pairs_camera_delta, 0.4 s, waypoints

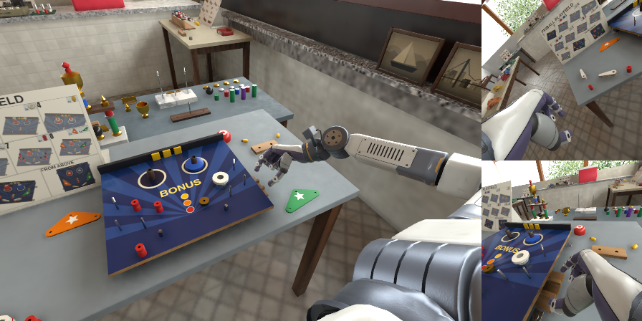R 71 42 707, -60 77 20, -50 -56 66, 36, tips 15 12 124, 15 82 126, 7 44 73, -10 41 64, -21 39 58. L -546 322 128, 0 76 65, 55 54 -64, 15, tips 15 -26 124, 15 -68 126, 6 -44 74, -10 -40 66, -21 -39 60. Base. Head -39 40. Camera 1336, 0 -76 -65

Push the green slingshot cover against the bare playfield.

R: position x=+9 y=-10 z=-1 rotation rx=+0.0 ry=-0.1 rz=+0.0 grip=-1 thumb thumb_x=+0 thumb_y=+0 thumb_z=+0 index index_x=+0 index_y=-1 index_z=+0 middle middle_x=+0 middle_y=+0 middle_z=+0 ring ring_x=+0 ring_y=-1 ring_z=+2 little little_x=+0 little_y=+1 little_z=+2 | L: position x=+0 y=+0 z=+0 thumb thumb_x=+0 thumb_y=+0 thumb_z=+0 index index_x=+0 index_y=+0 index_z=+0 middle middle_x=+0 middle_y=+0 middle_z=+0 ring ring_x=+0 ring_y=+0 ring_z=-1 little little_x=+0 little_y=+0 little_z=+0
